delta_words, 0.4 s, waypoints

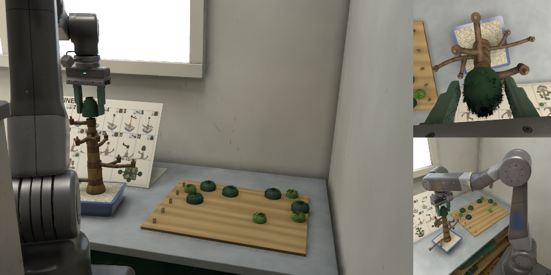R -322 253 1074, 0 100 0, -97 0 23, 55. Base. Camera 555, 1 29 96, 100 -2 0

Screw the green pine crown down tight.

R left 1 ccw 50 B500500500
